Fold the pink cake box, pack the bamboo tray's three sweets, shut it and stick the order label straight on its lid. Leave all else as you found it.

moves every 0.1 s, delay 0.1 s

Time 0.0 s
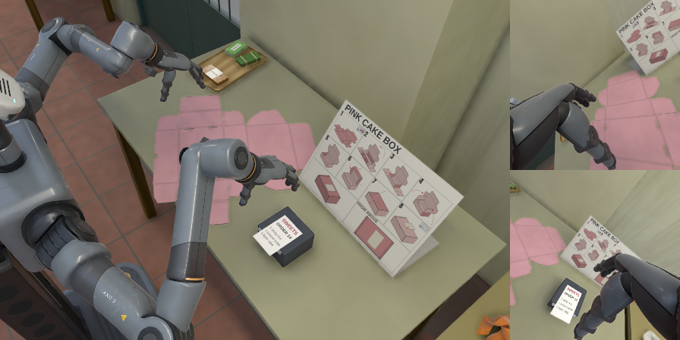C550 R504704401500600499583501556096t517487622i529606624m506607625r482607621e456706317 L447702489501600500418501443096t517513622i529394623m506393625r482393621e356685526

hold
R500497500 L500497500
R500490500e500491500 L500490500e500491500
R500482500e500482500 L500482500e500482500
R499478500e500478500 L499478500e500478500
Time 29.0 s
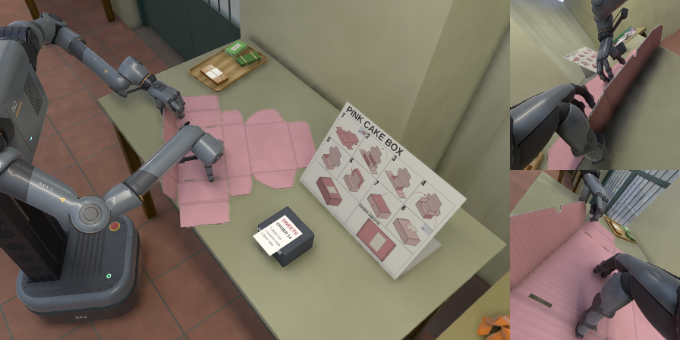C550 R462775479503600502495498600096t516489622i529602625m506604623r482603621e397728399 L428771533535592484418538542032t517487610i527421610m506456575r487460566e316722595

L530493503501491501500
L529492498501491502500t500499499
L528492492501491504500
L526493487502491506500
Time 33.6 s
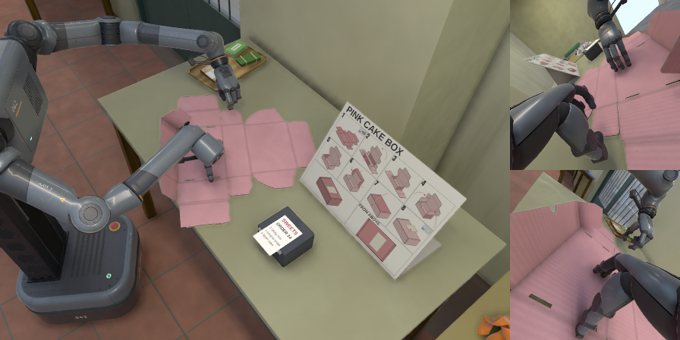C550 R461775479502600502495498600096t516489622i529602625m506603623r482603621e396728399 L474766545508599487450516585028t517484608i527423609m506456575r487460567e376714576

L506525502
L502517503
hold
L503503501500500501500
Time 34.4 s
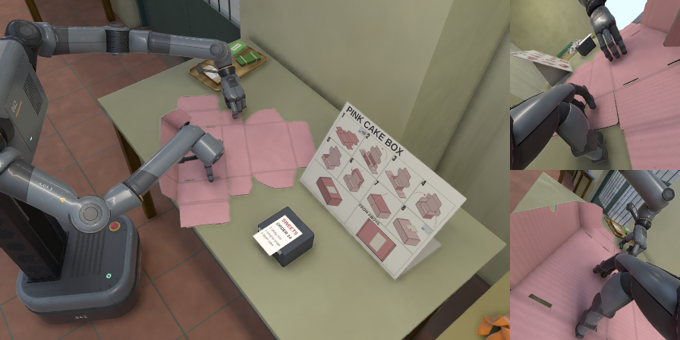C550 R461775479502600502495498600096t516489622i529602625m506603623r482603621e397728399 L478777545506599489455512588028t517484608i527423609m506456575r487460567e382715567

hold
L502504500
L503504499
L503504495
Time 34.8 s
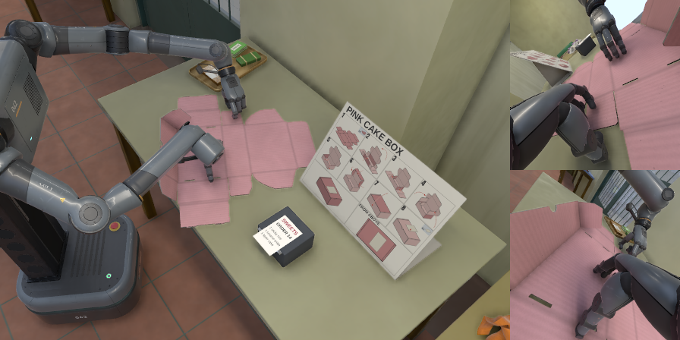C550 R461775479502600502495498600096t516489622i529602625m506603623r482603621e397728399 L478777545506599489454512588028t517484608i527423609m506456575r487460567e382716568

L504504492
L504505492
L503505492
L503505493
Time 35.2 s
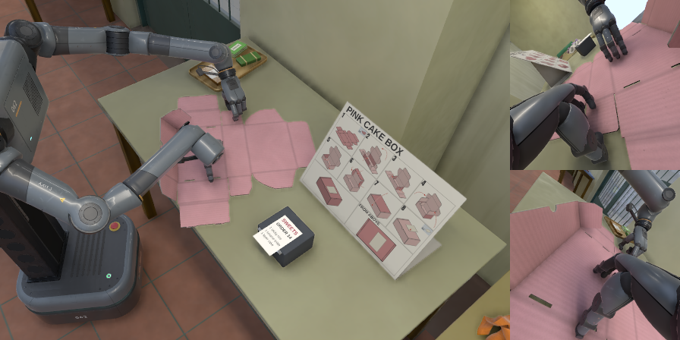C550 R461775479502600502495498600096t516489622i529602625m506604623r482603621e397728399 L479777542506599490454512588029t517485608i527423609m506456575r487460567e382716567

hold
Lt501498500
hold
R496524496 L503505495
Lt502497500
L503503496t502497499
L503494494
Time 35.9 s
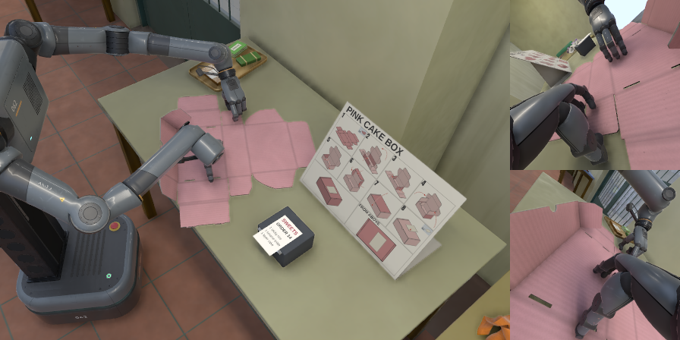C550 R461775479502600502495498600096t516489622i529602625m506603623r482603621e397728399 L478777542506599490454511588030t516486608i527423609m506456575r487460567e382716567

L503485492t502496499
R495523497 L504479489t503496498
L504479485
R496524497 L504481483495500498500t503495498
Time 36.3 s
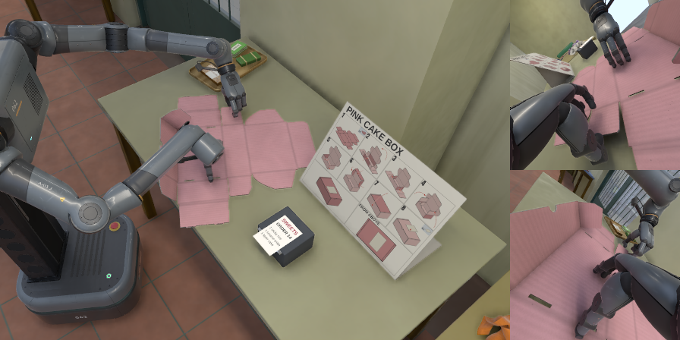C550 R461775479502600502495498600096t516489622i529601625m506603623r482603621e396728399 L479769540506599490454512588030t516486608i527423609m506456575r487460567e381714569

L504484482489500495500
L503489481486500494500
L503494483486500494500
L502505496
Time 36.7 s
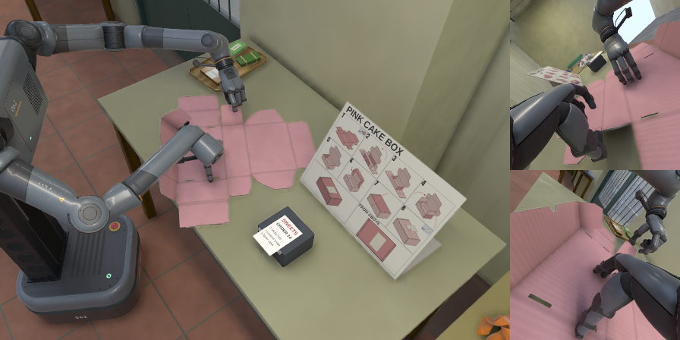C550 R461775479502600502495498600096t516489622i529601625m506603623r482603621e396728399 L479761535513597478456525586026t517482607i527423609m506456575r487460567e379715572

L501515509498500500500t502500500
L501520515502500502500t502501501
L501522515504500504500t502502501
L501523513505500504500t502503502
